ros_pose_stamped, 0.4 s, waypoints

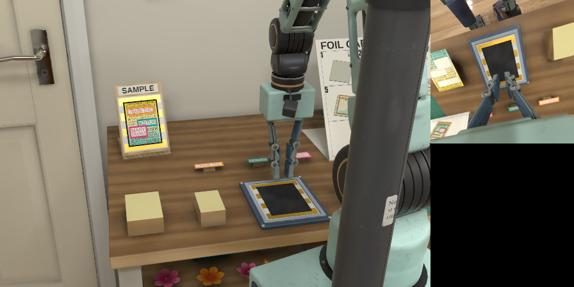R 374 -67 867, 0 0 -100, 23 97 0, 16. Camera -383 443 1355, 82 -38 -43, -43 -90 0
pose: {position: {x: 0.3741, y: -0.0669, z: 0.8665}, orientation: {x: -0.118, y: -0.993, z: 0.001, w: 0.001}}
gripper: {position: 0.0160}

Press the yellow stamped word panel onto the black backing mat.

pose: {position: {x: 0.3327, y: -0.1337, z: 0.8848}, orientation: {x: -0.117, y: -0.993, z: 0.001, w: -0.001}}
gripper: {position: 0.0746}
